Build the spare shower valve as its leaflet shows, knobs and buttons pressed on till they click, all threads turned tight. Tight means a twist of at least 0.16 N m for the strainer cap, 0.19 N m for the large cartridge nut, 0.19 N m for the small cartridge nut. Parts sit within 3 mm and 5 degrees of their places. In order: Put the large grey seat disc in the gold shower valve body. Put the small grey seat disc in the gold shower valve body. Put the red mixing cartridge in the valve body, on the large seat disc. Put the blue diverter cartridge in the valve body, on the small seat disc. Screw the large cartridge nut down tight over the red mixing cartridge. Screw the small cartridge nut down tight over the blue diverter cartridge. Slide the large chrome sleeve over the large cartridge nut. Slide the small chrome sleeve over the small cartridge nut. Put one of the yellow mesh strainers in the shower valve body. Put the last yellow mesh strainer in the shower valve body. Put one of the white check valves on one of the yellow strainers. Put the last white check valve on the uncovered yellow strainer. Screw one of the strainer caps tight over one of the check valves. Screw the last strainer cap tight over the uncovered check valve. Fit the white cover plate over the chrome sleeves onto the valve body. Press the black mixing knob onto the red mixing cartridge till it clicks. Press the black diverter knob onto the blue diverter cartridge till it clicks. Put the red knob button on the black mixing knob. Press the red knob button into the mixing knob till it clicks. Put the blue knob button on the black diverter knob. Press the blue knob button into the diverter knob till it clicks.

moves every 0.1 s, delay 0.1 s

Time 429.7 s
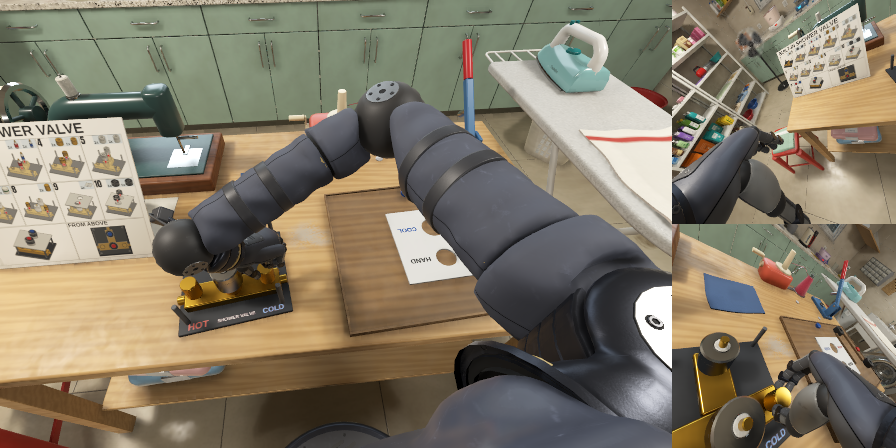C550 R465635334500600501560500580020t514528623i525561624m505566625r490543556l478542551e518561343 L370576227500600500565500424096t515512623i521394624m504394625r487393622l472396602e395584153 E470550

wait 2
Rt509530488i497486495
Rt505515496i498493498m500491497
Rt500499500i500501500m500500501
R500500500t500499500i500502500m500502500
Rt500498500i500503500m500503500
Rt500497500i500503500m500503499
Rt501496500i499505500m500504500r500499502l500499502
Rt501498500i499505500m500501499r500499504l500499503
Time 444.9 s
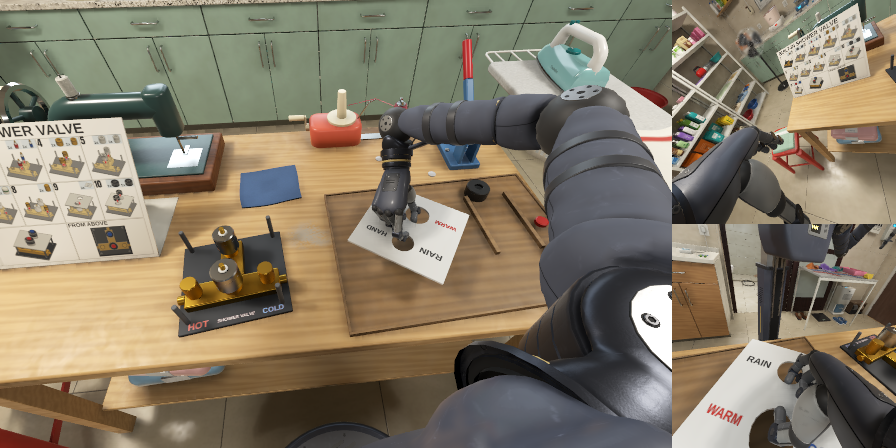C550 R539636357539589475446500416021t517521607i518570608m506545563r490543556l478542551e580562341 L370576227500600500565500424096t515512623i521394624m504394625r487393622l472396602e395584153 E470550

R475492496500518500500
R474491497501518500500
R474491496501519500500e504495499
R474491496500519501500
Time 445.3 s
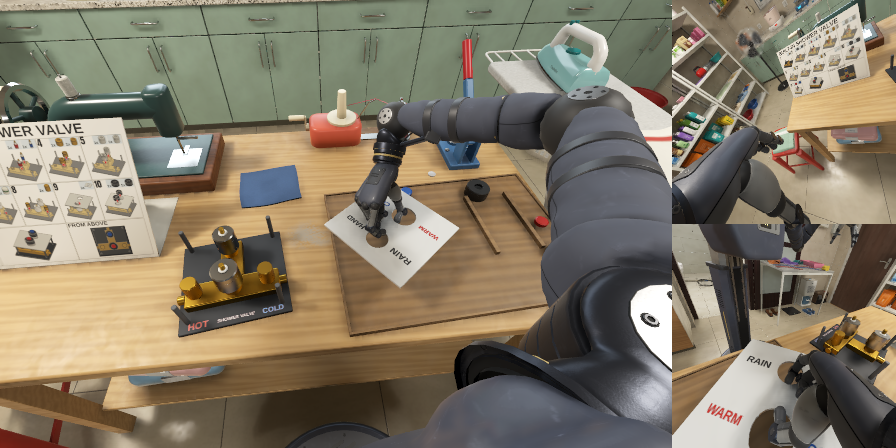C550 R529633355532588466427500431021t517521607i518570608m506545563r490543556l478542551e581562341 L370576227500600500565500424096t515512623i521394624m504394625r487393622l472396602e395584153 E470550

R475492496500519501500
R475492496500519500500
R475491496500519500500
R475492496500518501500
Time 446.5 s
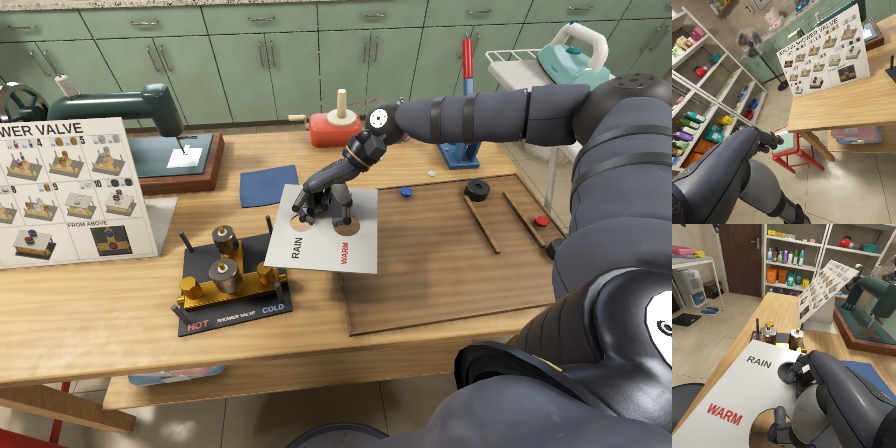C550 R493623349494589454401500513021t517521607i518569608m506545563r490543556l478542551e588556337 L370576227500600500565500424096t515512623i521394624m504394625r487393622l472396602e395584153 E470550

R474497495500515500500
R473498495501516500500
R473498495501518500500
R476498495500517500500e481478506
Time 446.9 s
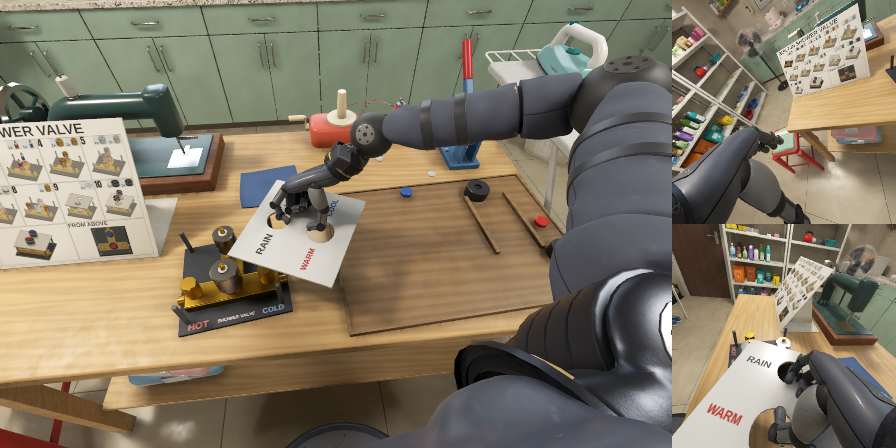C550 R481622347483589457407500537021t517521607i518569608m506545563r490543556l478542551e583552339 L370576227500600500565500424096t515512623i521394624m504394625r487393622l472396602e395584153 E470550

R480499495500514500500e478481506
R482500496500513500500e481483505
R482499496500513500500e483493505
R481500495499514500500e491513505
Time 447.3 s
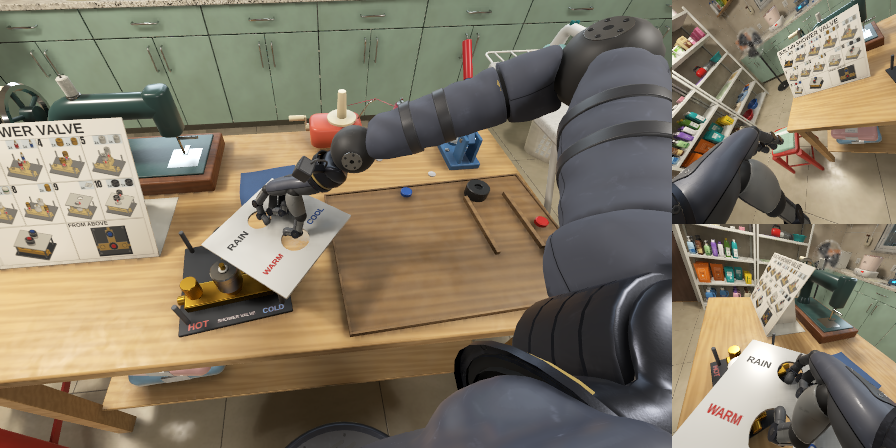C550 R471621345474589462418500557021t517521607i518570608m506545563r490543556l478542551e575543342 L370576227500600500565500424096t515512623i521394624m504394625r487393622l472396602e395584153 E470550

R479499496500515500500e491525506
R477499496500517500500e487525507
R474499496500519500500
R473500495500520500500
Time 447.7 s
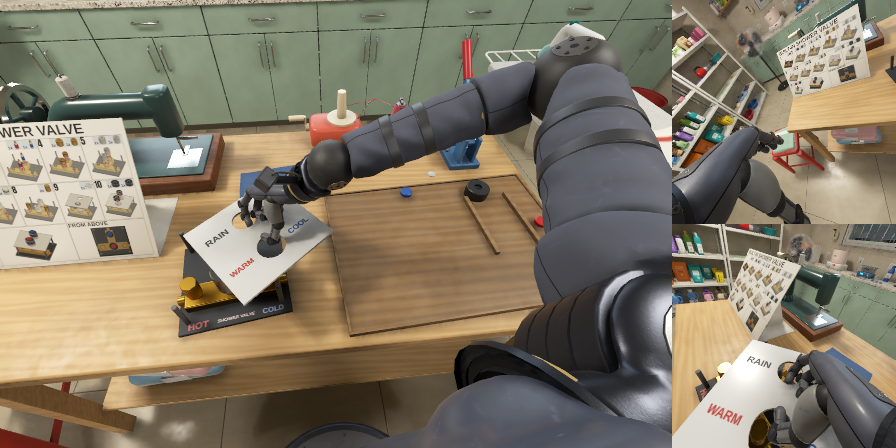C550 R461622343467589468432501573021t517521607i518569608m506545563r490543556l478542551e570551345 L370576227500600500565500424096t515512623i521394624m504394625r487393622l472396602e395585153 E470550

R473500494501519501500
R476501495501519501500
R480502495500519500500e466509504
R486501496500517500500
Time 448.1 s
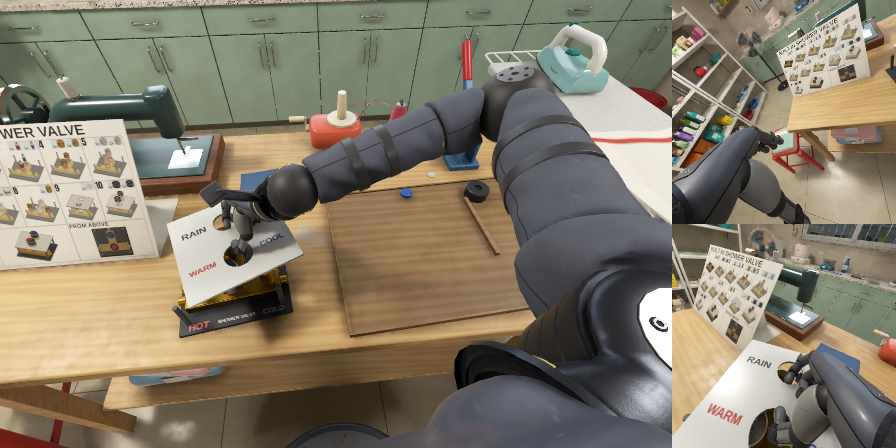C550 R450623341458589480456500590021t517521607i518569608m506545563r490543556l478542551e557560347 L370577227500600500565500424096t515512623i521394624m504394625r487393622l472396602e396585153 E470550

R490501497500515500500
R495500498500509500500
hold
hold
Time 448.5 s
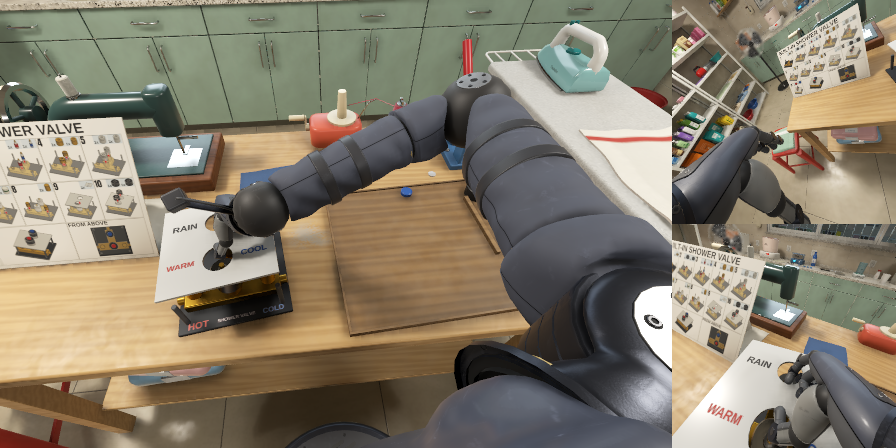C550 R445622340455589489476500597021t517521607i518569608m506545563r490543556l478542551e547561348 L370576227500600500565500424096t515512623i521394624m504394625r487393622l472396602e395584153 E470550

hold
hold
R499501499502500493500
R497504499504500487500
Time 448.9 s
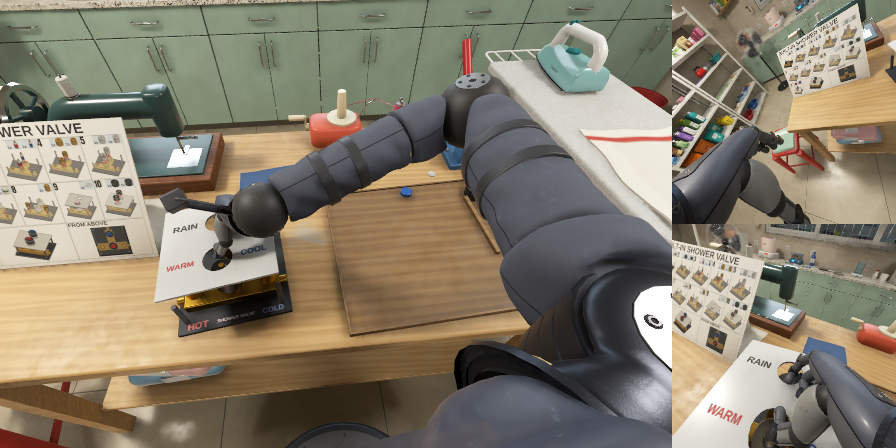C550 R445622340455589489476500597021t517521607i518569608m506545563r490543556l478542551e547561348 L370576227500600500565500424096t515512623i521394624m504394625r487393622l472396602e395584153 E470550

R496505498504500485500
R497505499503501486500e472490498
R499505500502501491500e482493498
R501506500e492499499
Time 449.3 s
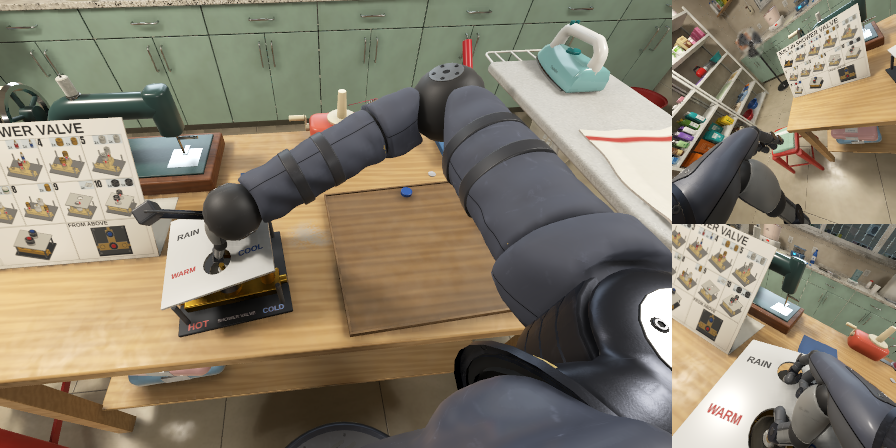C550 R444624340471596493476500597021t517521607i518569608m506545563r490543556l478542551e536557347 L370576227500600500565500424096t515512623i521394624m504394625r487393622l472396602e395584153 E470550

R501505500
R500503500
hold
hold
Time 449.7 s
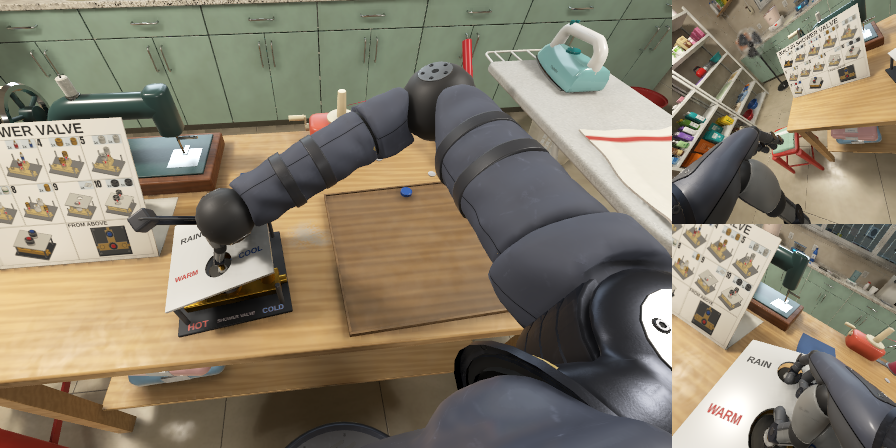C550 R444627340476597495477500597021t517521607i518569608m506545563r490543556l478542551e534557347 L370576227500600500565500424096t515512623i521394624m504394625r487393622l472396602e395584153 E470550

hold
hold
R501500500t501507498i501492497
Rt501500500i500499500
Rt500498500i500502500
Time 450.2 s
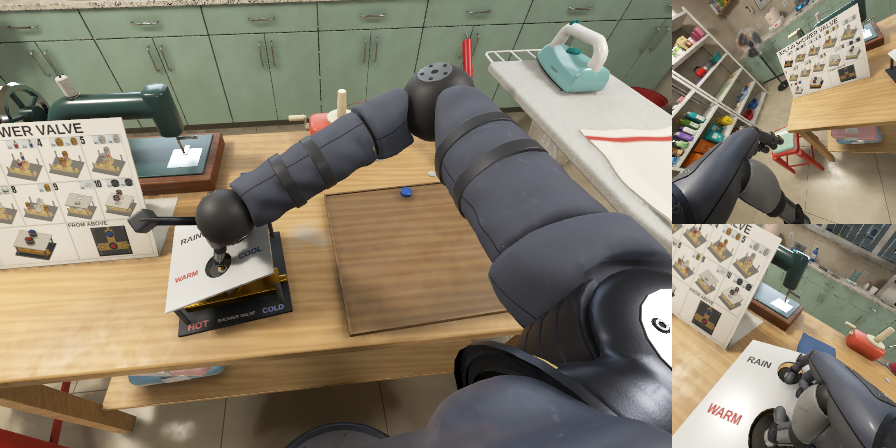C550 R444627340476597495477500597021t517521608i518569608m506545563r490543556l478542551e534558347 L370576227500600500565500424096t515512623i521394624m504394625r487393622l472396602e395584153 E470550

Rt499497500i500503500
Rt498493501i499509500m500499503r500499502l500500501
Rt499496499i499507499m500499506r500499504l500500503
Ri499504499m500500506l501498505
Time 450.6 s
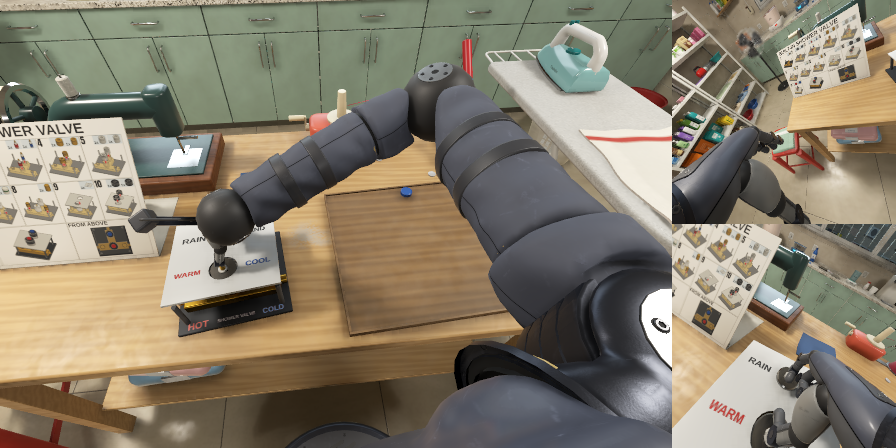C550 R444627340476597495477500597027t516518608i517573609m506545564r490542557l478542552e534558347 L370576227500600500565500424096t515512623i521394624m504394625r487393622l472396602e395584153 E470550

Rt500501499m500500506r500499506l501499503
Rm500500505l501498504
Rr500499505
Rm500500502r500500502l500499503
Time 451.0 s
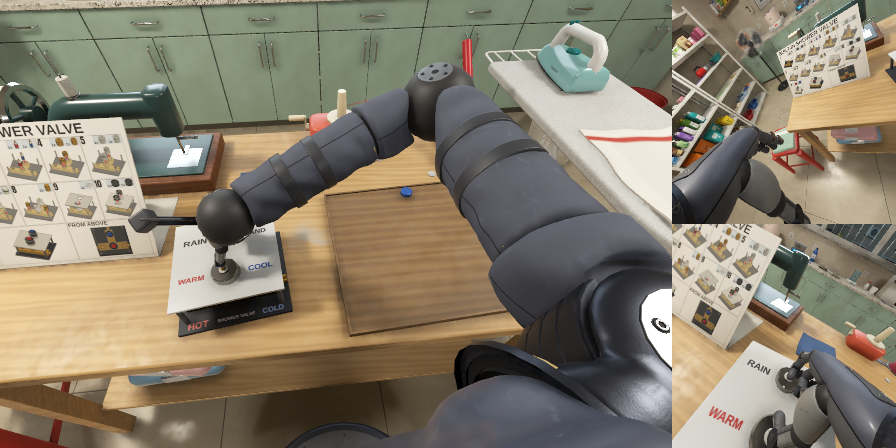C550 R444627340476597495477500597030t516516607i516577608m506544571r490541562l478540556e534558347 L370576227500600500565500424096t515512623i521394624m504394625r487393622l472396602e395584153 E470550

Rr500500502
hold
R500493500
R500480500
